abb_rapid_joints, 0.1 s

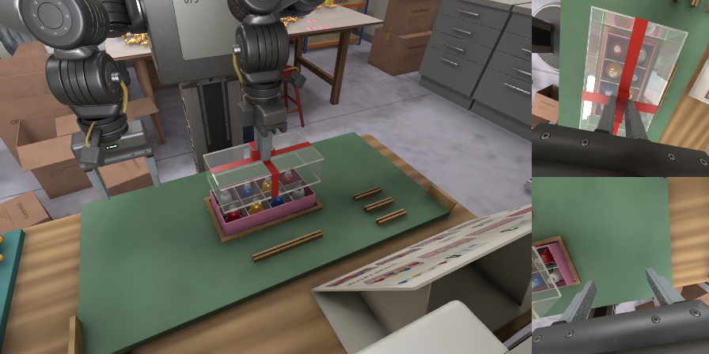R joints 119 39 -121 114 -70 16 -19, 485 -290 159, 0 0 -100, 3 -100 0, 80. L joints 114 -5 -110 88 -69 25 96, 498 -27 175, 0 0 -100, 100 4 0, 15. Torso joints 688. Base. Camera 963 -211 540, -70 29 -66, 38 93 0
T_ROB_R: MoveAbsJ [119.1,38.7,-121.0,114.5,-69.8,15.5,-19.2], vmax, fine, tool0;
T_ROB_R: g_MoveTo 80.4;
T_ROB_L: MoveAbsJ [114.4,-5.3,-110.1,87.9,-68.5,25.2,95.6], vmax, fine, tool0;
T_ROB_L: g_MoveTo 15.4;
Set_torso [687.8];
Set_base [0.0,0.0,0.0];

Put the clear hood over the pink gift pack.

T_ROB_R: MoveAbsJ [119.2,38.6,-121.0,114.6,-69.9,15.6,-19.0], vmax, fine, tool0;
T_ROB_L: MoveAbsJ [112.0,-6.3,-111.8,87.4,-66.6,22.8,96.3], vmax, fine, tool0;
T_ROB_L: g_MoveTo 0.3;
Set_base [-0.1,0.0,0.0];
